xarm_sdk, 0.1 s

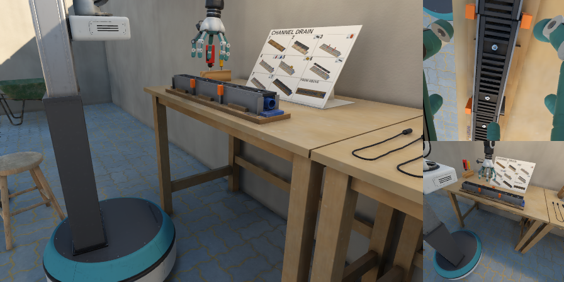R 484 -125 1040, -12 -3 -99, 76 -65 -8, 130, tips 0 -73 147, 70 -23 147, 43 59 147, -43 59 147, -69 -23 147. Base. Camera -40 -1243 1100, 40 85 -34, 90 -43 -1
arm.set_servo_cartesian([483.9, -125.4, 1040.1, -175.6, 5.7, 49.9])
arm.set_gripper_position(701)
arm.move_thumb(0.0, -73.4, 146.7)
arm.move_index(69.8, -22.6, 147.0)
arm.move_middle(42.9, 59.1, 147.2)
arm.move_ring(-43.0, 59.3, 147.0)
arm.move_little(-69.1, -22.6, 147.2)
base.move(0.0, 0.0, 0.0)

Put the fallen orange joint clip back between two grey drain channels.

arm.set_servo_cartesian([481.4, -75.2, 1045.7, -178.2, 1.9, 46.5])
arm.set_gripper_position(752)
arm.move_thumb(0.0, -79.2, 146.8)
arm.move_index(73.5, -23.6, 146.9)
arm.move_middle(45.2, 61.9, 147.0)
arm.move_ring(-45.2, 62.3, 146.8)
arm.move_little(-74.3, -24.2, 147.2)
base.move(-0.2, -0.1, 0.0)
